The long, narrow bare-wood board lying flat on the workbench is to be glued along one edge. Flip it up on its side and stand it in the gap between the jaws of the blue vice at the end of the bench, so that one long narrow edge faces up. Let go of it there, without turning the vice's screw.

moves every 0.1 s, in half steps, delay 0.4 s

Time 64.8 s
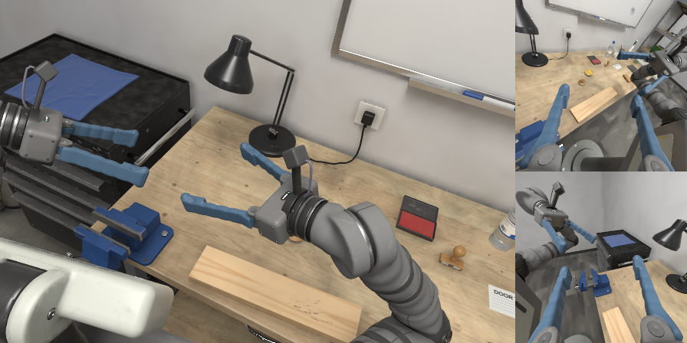C544 R493610364426525563562488578124e590661326 L461611372587545521534476409124e367646398

hold
R502506501
R507514504499498498500
R515530506495498495500
R522546510492496490500
R532568513489496487500
R541588515486494482500
R547604517483492479500e522542433
R550614515481490476500e520536431
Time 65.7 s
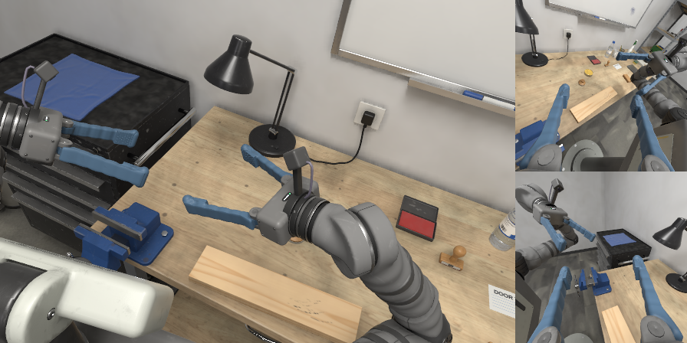C544 R494613365426527562561488578124e591664323 L461611372587545521534476409124e367646398

R550618513479490476500
R551620511480492474500
R552622508480492474500
R550624505480492474500
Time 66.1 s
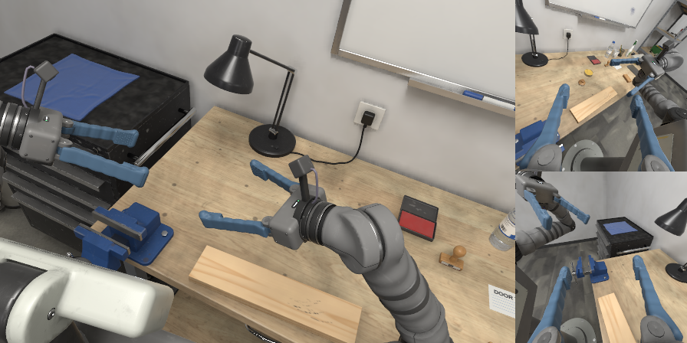C544 R501627367427539556557488582124e594671312 L461611372587545521534476409124e367646398

R549624503480490474500e515504444
R547622502480490474500
R546624500480490474500
R544624497480492474500
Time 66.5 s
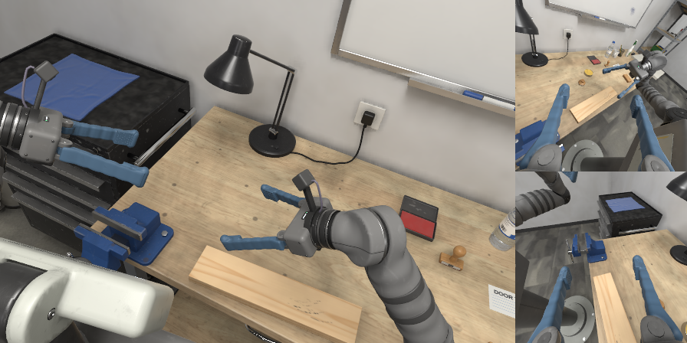C544 R509647369431555547551490586124e598673300 L461611372587545521534476409124e367646398

R543622493480492474500
R542620490482492475500
R537610491483492477500
R531594492485494479500
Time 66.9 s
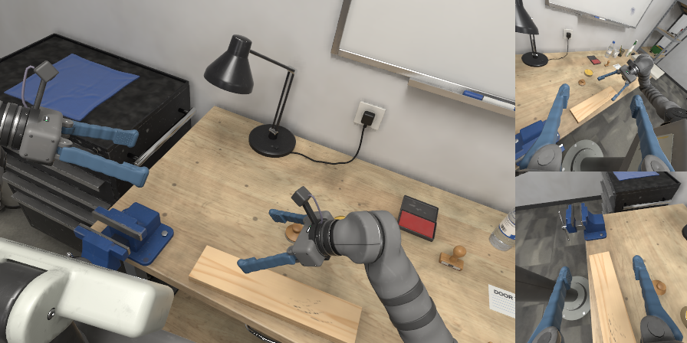C544 R517668369437569536544494590124e600673293 L461611372587545521534476409124e367646398

R525572492488494484500
R518552494491496487500
R512532495
hold
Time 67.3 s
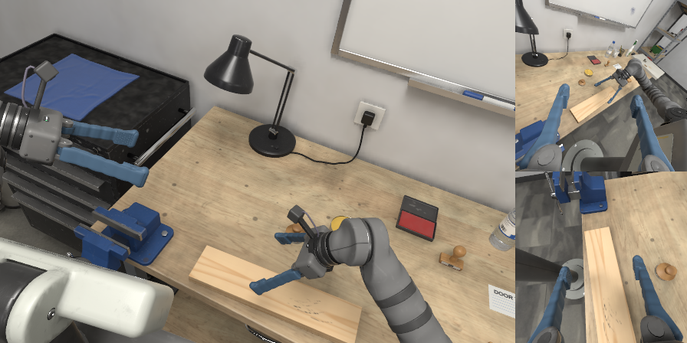C544 R524688368445580525539498592124e601672289 L461611372587545521534476409124e367646398

hold
hold
hold
R498510501
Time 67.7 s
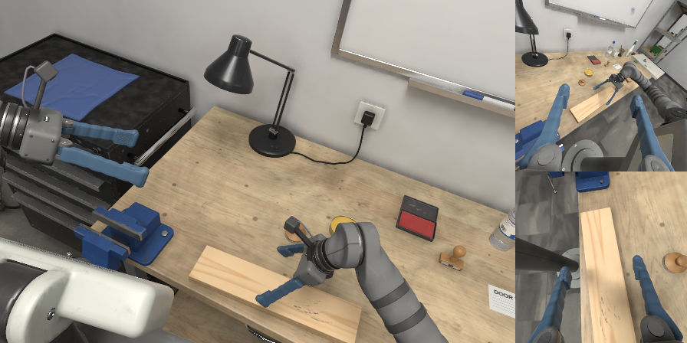C544 R527696367450584520537500593124e601672288 L461611372587545521534476409124e367646398

R495522503e493516502
R492542506
R490558508498500499500
R490566506
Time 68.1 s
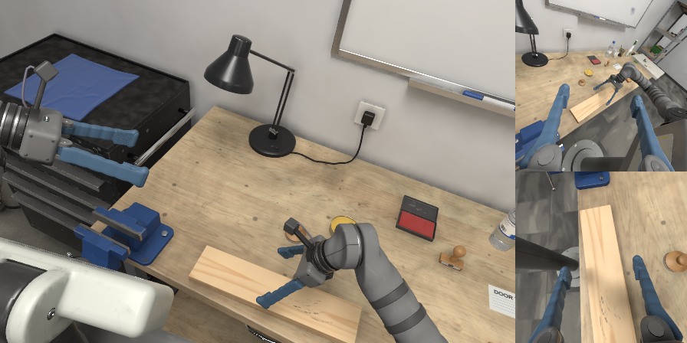C544 R527697367451585520537500593124e601672288 L461611372587545521534476409124e367646398

R491564504
R493556502
R498546501
R500534500
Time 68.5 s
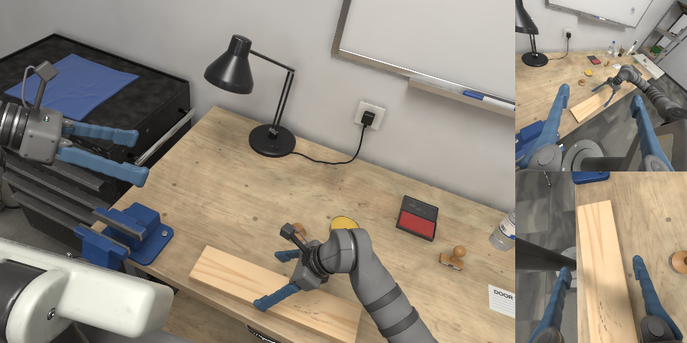C544 R525705368451585519537500593124e599676288 L461611372587545521534476409124e367646398

R500522500
R500512500
hold
hold
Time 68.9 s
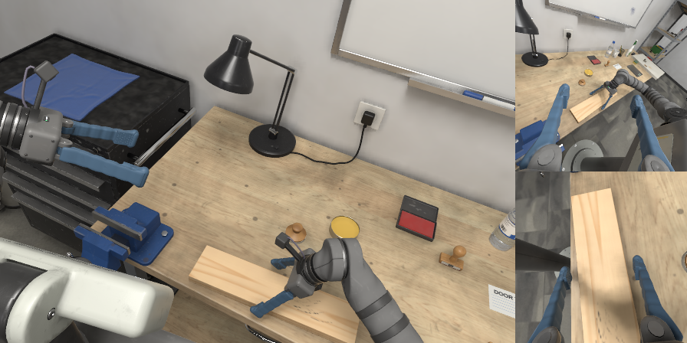C544 R524713368451585519537501593124e598679286 L461611372587545521534476409124e367646398

R500500500500500500460
R500500500500500500460
R500500500500500500460
hold
